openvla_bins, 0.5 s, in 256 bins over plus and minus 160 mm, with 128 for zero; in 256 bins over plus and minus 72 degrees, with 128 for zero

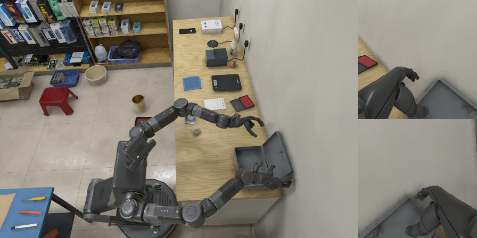R 527 278 1216, 71 -26 66, 66 59 -47, 77, tips 15 0 124, 24 90 126, 6 95 125, -10 40 66, -21 39 60. L 462 63 1376, 76 65 1, -58 68 -45, 76, tips 15 -1 124, 24 -90 125, 6 -93 125, -10 -40 66, -22 -39 60. Base. Camera 2275, -5 -58 -81

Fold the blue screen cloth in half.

123 137 122 128 128 128 211 128 128 128 128 129 128 128 128 128 128 128 128 128 128 128 71 70 191 134 105 130 93 128 115 128 128 140 128 128 141 128 128 128 128 128 128 128 128 128 128
